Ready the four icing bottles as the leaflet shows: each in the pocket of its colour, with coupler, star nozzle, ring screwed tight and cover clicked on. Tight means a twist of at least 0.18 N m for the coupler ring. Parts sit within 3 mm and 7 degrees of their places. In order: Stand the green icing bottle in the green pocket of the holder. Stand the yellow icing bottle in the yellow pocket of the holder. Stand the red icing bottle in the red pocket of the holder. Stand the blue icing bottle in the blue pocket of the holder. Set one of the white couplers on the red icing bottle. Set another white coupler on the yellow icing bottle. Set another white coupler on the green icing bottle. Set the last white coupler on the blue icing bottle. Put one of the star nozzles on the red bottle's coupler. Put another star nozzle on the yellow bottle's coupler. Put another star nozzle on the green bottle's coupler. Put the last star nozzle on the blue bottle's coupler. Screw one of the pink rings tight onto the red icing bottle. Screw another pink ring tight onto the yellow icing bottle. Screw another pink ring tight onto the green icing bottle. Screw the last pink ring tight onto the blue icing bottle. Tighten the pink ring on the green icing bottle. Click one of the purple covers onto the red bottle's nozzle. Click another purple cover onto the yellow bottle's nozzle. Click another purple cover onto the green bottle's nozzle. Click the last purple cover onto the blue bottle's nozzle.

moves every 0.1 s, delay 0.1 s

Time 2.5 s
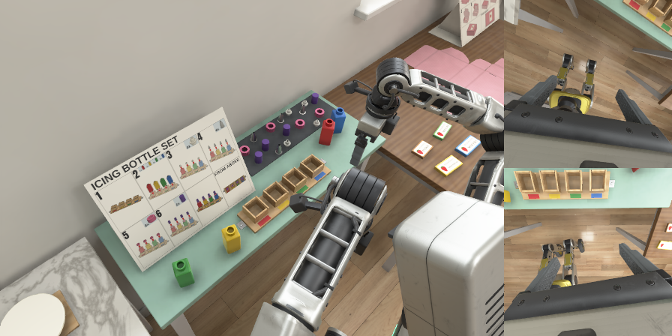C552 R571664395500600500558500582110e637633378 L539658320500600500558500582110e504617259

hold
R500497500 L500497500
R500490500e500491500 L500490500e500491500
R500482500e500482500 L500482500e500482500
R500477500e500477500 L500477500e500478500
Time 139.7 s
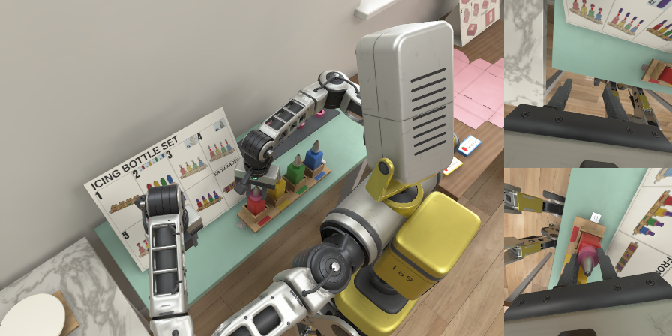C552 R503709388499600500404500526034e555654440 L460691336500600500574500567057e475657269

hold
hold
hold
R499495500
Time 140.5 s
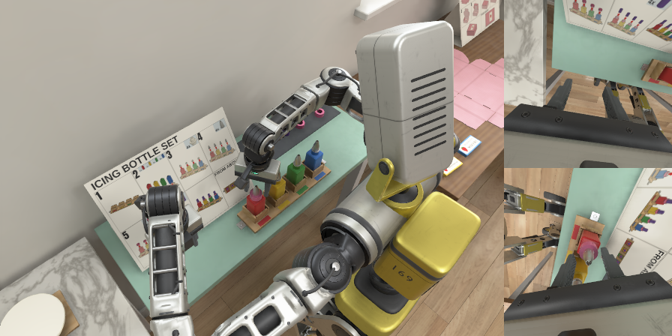C552 R504702389499600500404499527047e555651440 L460691336500600500574500567057e475657269

R505484529500467500500
R506498539500452499500
R507507541500446499500
R507510540500445500500
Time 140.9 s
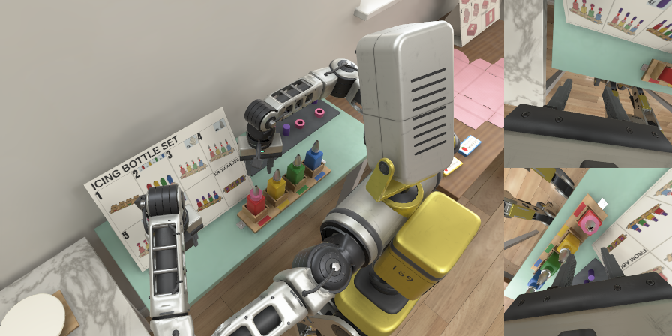C552 R506696402500600499403500476047e561649445 L460691336500600500574500567057e475657269

R507511539501446501500
R506511539501446500500
R506512540500445500500
R506512540500445500500
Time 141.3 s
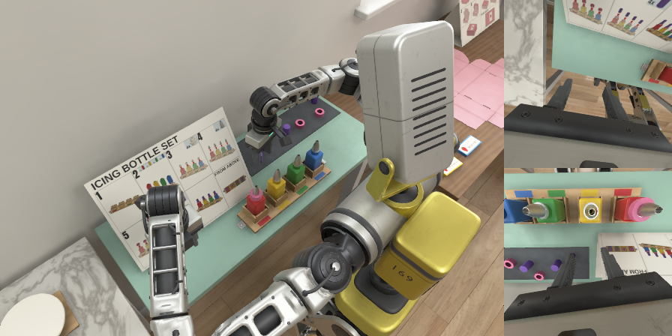C552 R508701419500600500451500413047e570654454 L460690336500600500574500567057e475657269

R507512540500446500500
R506512539501446500503
R506512539501445500500
R507512539500445500500
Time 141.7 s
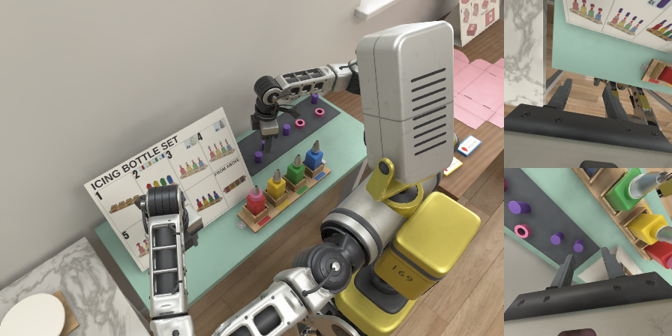C552 R511706436500600500529500404050e578658459 L460691336500600500574500567057e475657269

R507512540500446500500
R506512540500446500500
R506511539500445500500
R506511539500445500500
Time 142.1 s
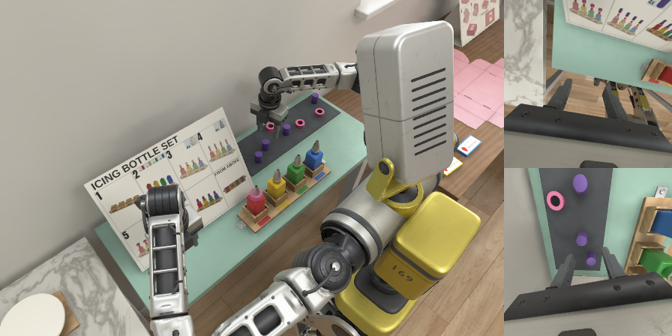C552 R513712454500600499589500455050e584661462 L460691336500600500574500567057e475657269

R506512539500445500500
R507514539500447500500
R506515538501449501500
R505516533501461501500
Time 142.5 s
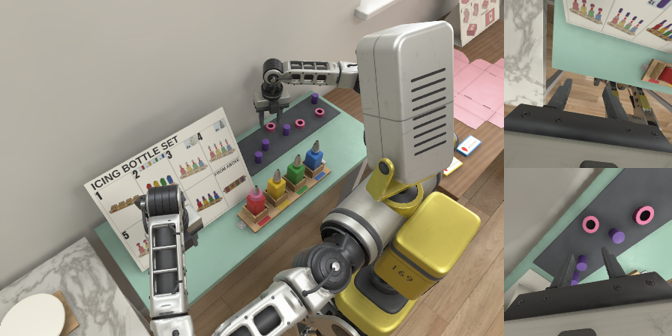C552 R516717470500600499595500532050e588663463 L460691336500600500574500567057e475657269

R504516524501480500500
R503512514
R501505505
R500501501
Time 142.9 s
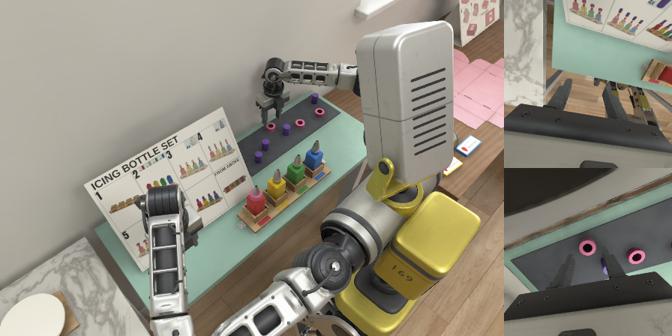C552 R518723480500600500583500556050e588666463 L460691336500600500574500567057e475657269

hold
hold
R499508500
R499515500
R500520499
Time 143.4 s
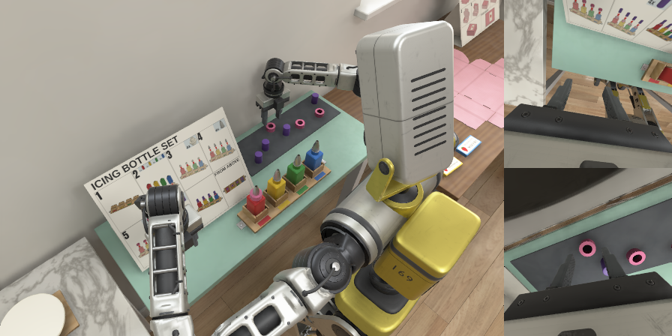C552 R517724480500600500583500556050e588666463 L460691336500600500574500567057e475657269

R499519499
R499516500
R500511500500500500460
R500506500500500500460
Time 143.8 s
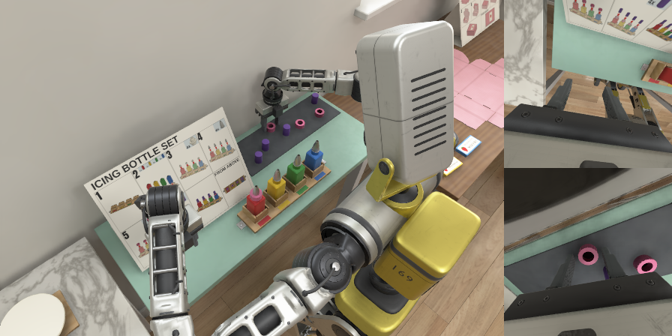C552 R517732479500600500583500556050e587670462 L460691336500600500574500567057e475657269

R500502500500500500465
hold
R500500500
R500493498
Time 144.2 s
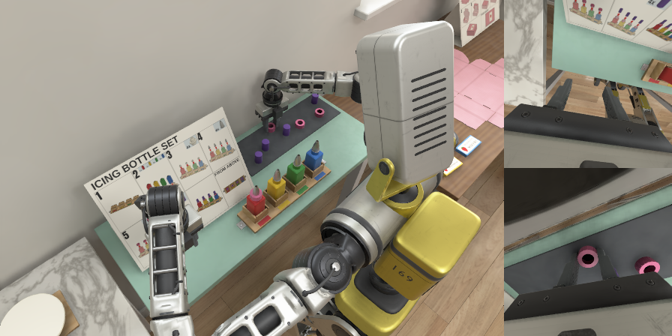C552 R517733479500600500583500556034e587670462 L460691336499600500574500567057e475657269

R500483494500499500500
R500475481500491500500
R500472467499482500500
R501472457499477500500
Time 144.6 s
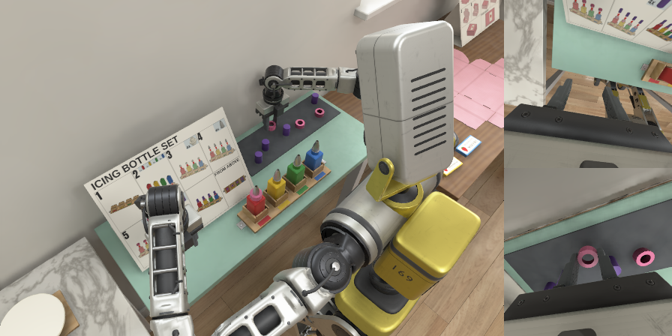C552 R517726474500600500577500564034e588668463 L460691336500600500574500567057e475657269

R501473453500474500500
R500475451500473499500
R500475451499473499500
R500475451499472500500
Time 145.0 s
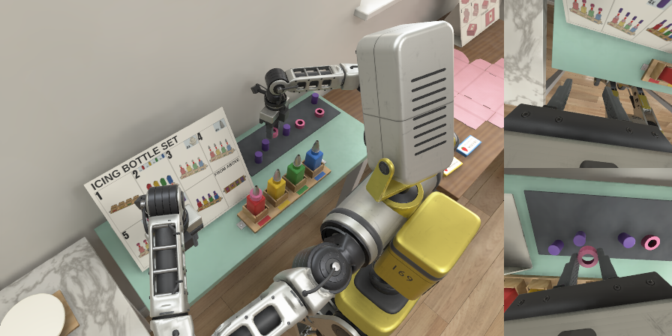C552 R518714453500600500548500588034e590663464 L460691336500600500574500567057e475657269

R501475451500472500500
R501475451500473500500e485485494
R500476451499473499500e482483492
R500476451499472499500e479486490
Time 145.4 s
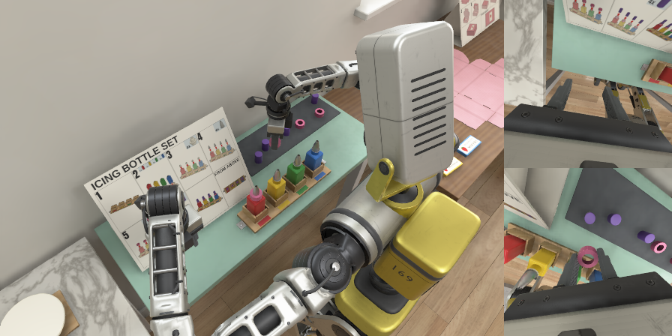C552 R518703432499600500508500600034e585657462 L460691336500600500574500567057e475657269

R500476451500472500500
R501479451500474500500
R500484453500476500500
R500495465500485500500
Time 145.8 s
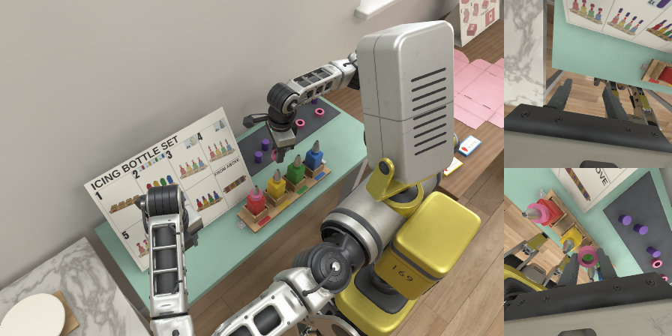C552 R519694411500600500468500595034e575651457 L460691336500600500574500567057e475657269

R500505477499494500500
R500507489
hold
hold
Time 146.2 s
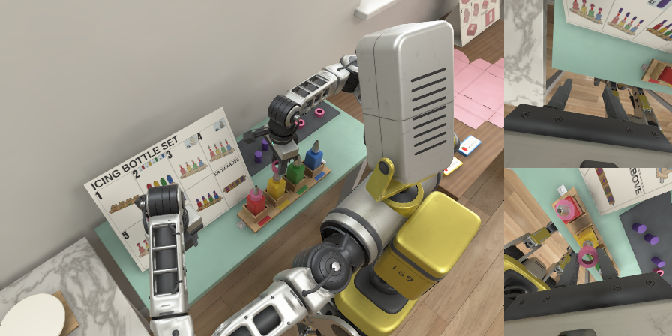C552 R519695402500600500459500591034e569651453 L460691336500600500574500567057e475657269

hold
R500507500
R500515501
R500519501
R500519500
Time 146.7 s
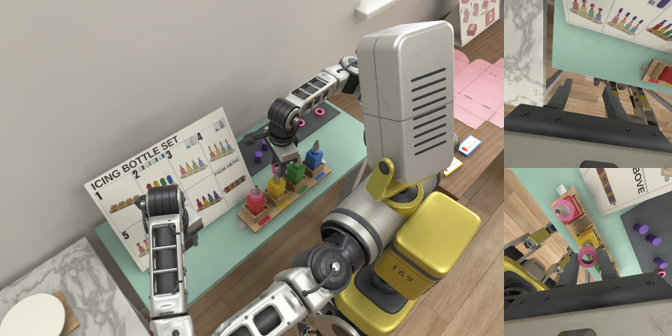C552 R519698402500600500459500591034e569653453 L460691336500600500574500567057e475657269

R500517500
R500515500
R500512500
R500509500500504500500
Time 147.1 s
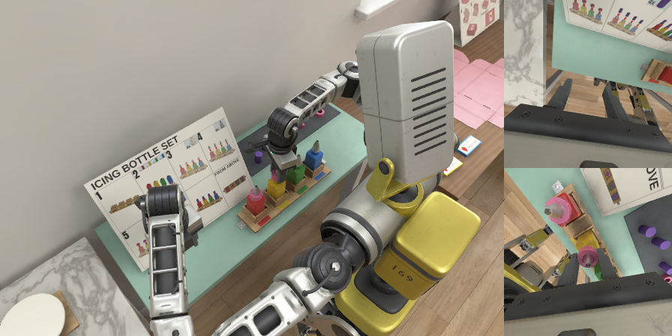C552 R519705402500600500459500591034e569657454 L460691336500600500574500567057e475657269

R500505500500525500500
R500504500500548500500
R500504500500558500500
R500504500500560500500
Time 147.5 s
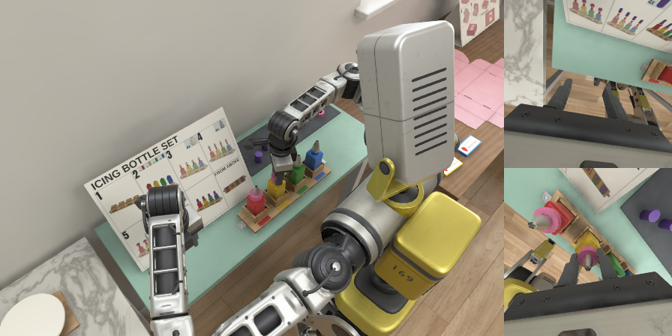C552 R519707402499600500494500600034e569658454 L460690336499600500574500567057e475657269

R500504500500561500500
R500504501500561500500
R500504501500561500500e501495500
R500504501500561500500e501495500
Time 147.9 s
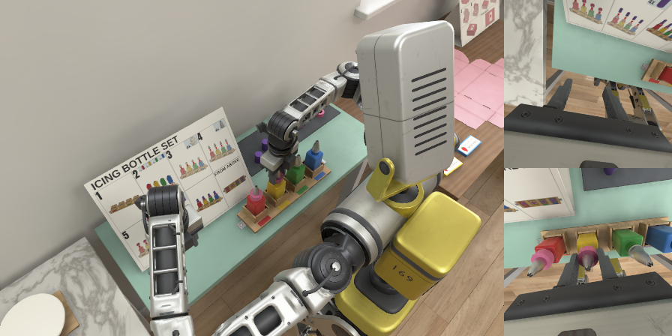C552 R519707402500600500574500568034e569657454 L460691336499600500574500567057e475657269

R500504500500561500500
R500504500500561500500
R500504500500561500500
R500504501500561500500
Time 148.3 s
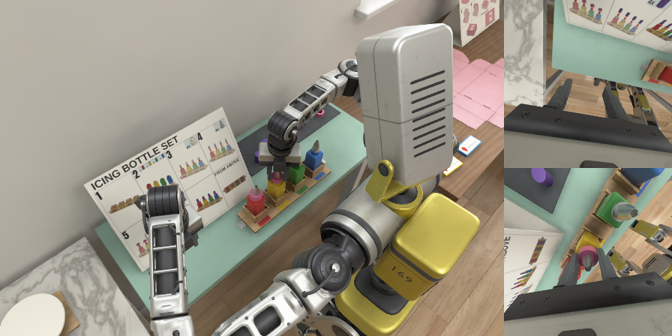C552 R519707402500600500599500485034e570655454 L460690336499600500574500567057e475658269

R500504501500561500500
R500504500500561500500
R500504500500561500500
R500504500500561500500
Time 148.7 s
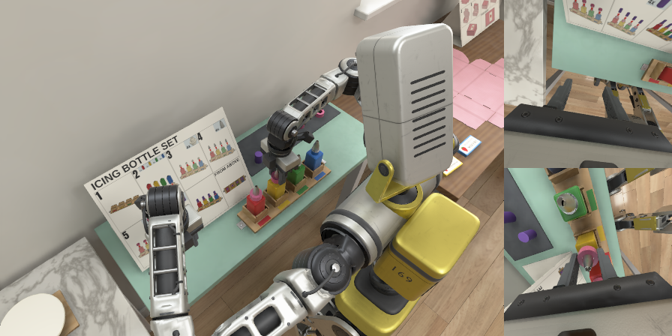C552 R519707402500600500550500413034e570654454 L460690336499600500574500567057e475658269

R500504500501561500500
R500504500501561500500
R500504501500561500500
R500504501500561500500
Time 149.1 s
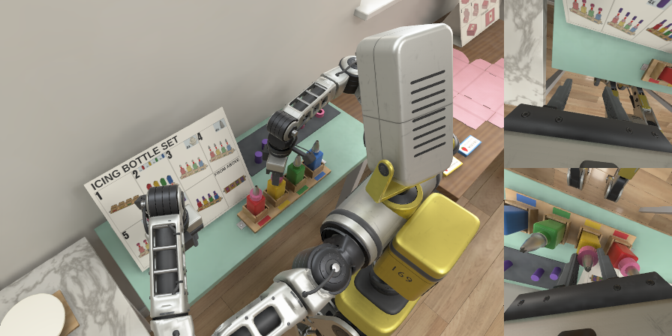C552 R519707402500600500463500407034e570652453 L460690336499600500574500567057e475658269

R500504500500561500500
R500504500500561500500
R500504500500560500500
R500504500500556499500
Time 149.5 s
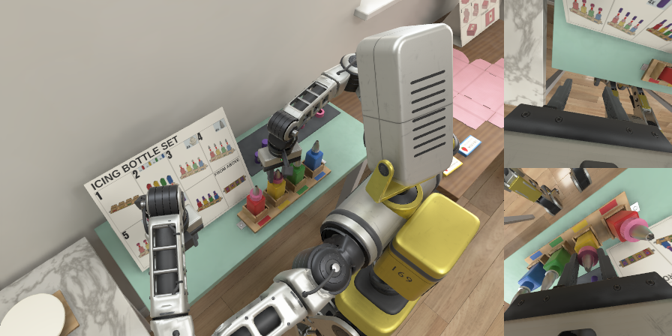C552 R519707402500600500404499471034e570650453 L460690336499600500574500567057e475658269

R500504500500536499500
R500504500500514500500
hold
hold
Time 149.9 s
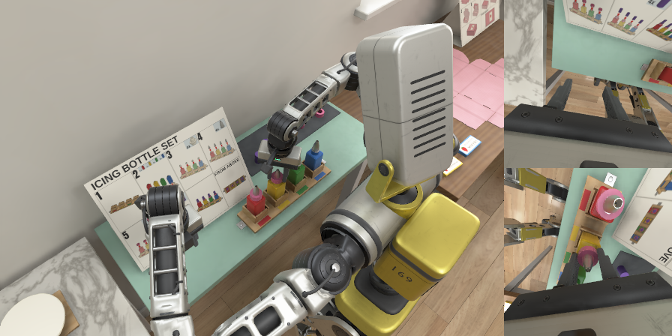C552 R519707402500600500403500524034e570649453 L460690336499600500574500567057e475658269

R500502500500500499510
R500501500500496500500
R500499500500476500500
R500497500500453500500
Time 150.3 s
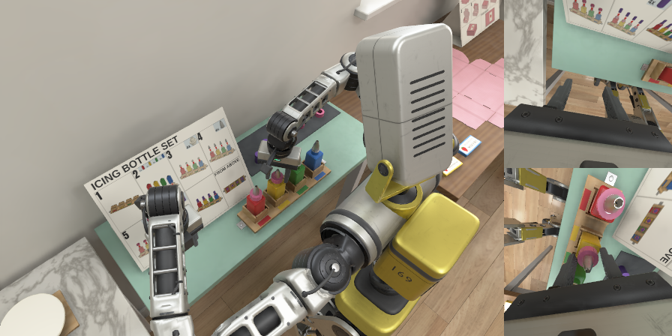C552 R519708402500600500403500522044e570649453 L460691336500600500574500567057e475658269

R500499500500443500500
R500500501500441500500
R500500501500440500500
R500500500500440500500e499502500
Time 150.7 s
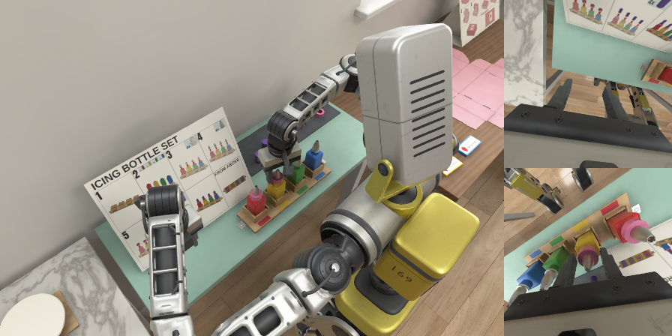C552 R519707403500600500415500448044e570651454 L460690336500600500574500567057e475658269

R500500500500440500500
R500500500500440500500
R500500500500441500500
R500500500500441500500
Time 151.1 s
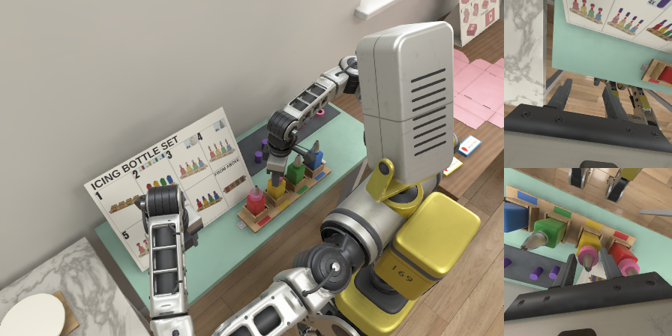C552 R519707403500600500487500401044e570653454 L460691336500600500574500567057e475657269

R500500500500440500500
R500500500500440500500
R500500500500441500500
R500500500500441500500
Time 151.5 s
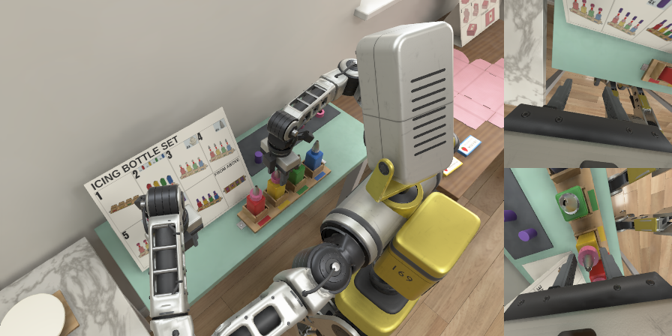C552 R519707403500600500569500428044e570655454 L460691336500600500574500567057e475657269

R500500500500440500500
R500501500500440500500
R500501500500441499500
R500500500500441499500
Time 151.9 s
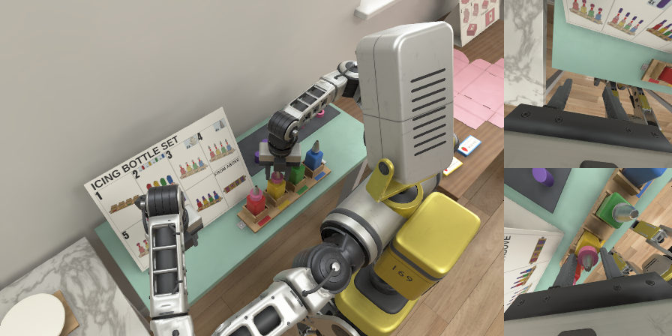C552 R519707403499600500600501508044e570657454 L460690336500600500574500567057e475657269

R500500500500440500500
R500500500500440500500e500499500
R500500500500440500500
R499500499500445500486
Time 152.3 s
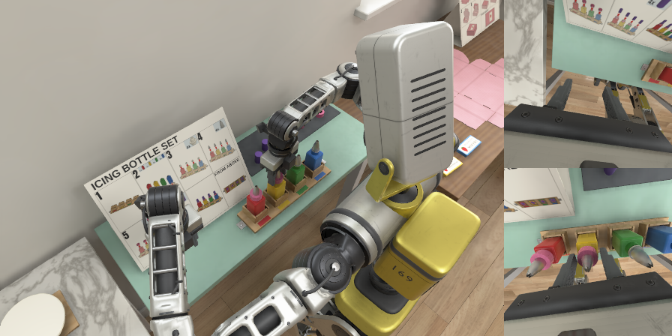C552 R519707403500600500557500582044e570657454 L460690336500600500574500567057e475657269

R500500500500465500500
hold
R500500500500498500493
R500500500500504500500
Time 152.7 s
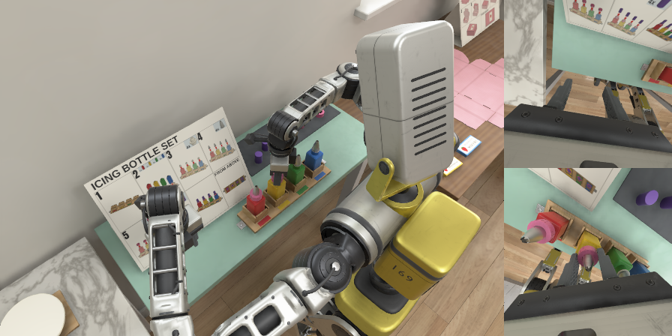C552 R519707403500600500507500600034e570658454 L460691336500600500574500567057e475657269

R500500500500525500504
R500500500500548500500
R500500500500558500500
R500500500500560500500
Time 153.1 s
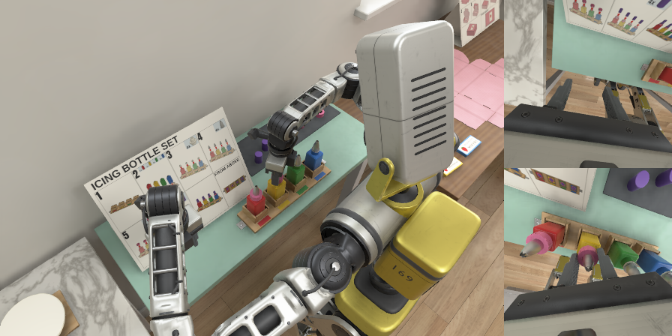C552 R519707402500600500542500591034e570658454 L460691336500600500574500567057e475657269

R500500500500560500500
R500500500500560500500
R500500500500560500500
R500500500500560500500
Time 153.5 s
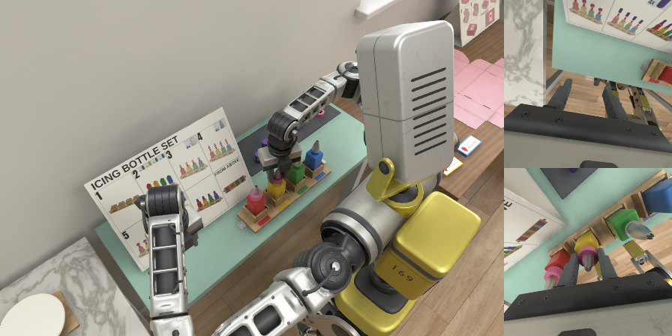C552 R519707402500600500597500525034e569657454 L460691336500600500574500567057e475657269

R500500500500560500500e501493500
R499500500500560501500
R499500500500561501500
R499500501500561500500
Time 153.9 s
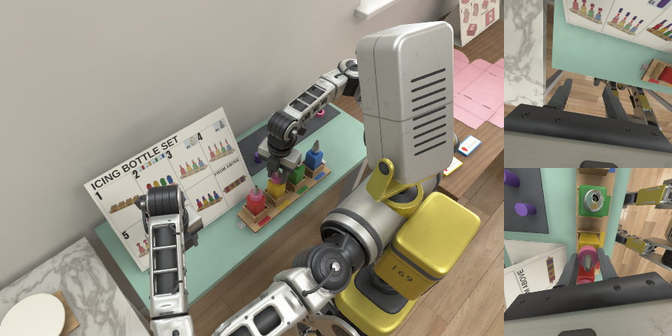C552 R519707402500600500580500440034e570655454 L460691336500600500574500567057e475657269

R500500501500560500500
R500500501501560500500
R500500500501560500500
R500500500501560500500
